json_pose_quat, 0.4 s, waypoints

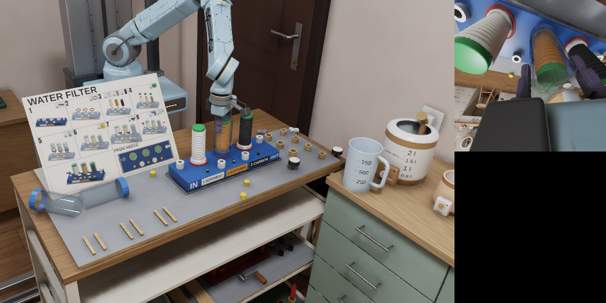R 578 85 959, 0 0 -100, -51 86 0, 57. Base. Camera 1547 -616 1584, -69 52 -51, 58 81 5
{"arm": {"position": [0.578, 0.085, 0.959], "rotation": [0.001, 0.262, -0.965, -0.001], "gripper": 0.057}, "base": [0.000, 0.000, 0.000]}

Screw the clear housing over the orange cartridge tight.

{"arm": {"position": [0.552, 0.084, 0.957], "rotation": [0.010, -0.197, -0.980, 0.001], "gripper": 0.051}}
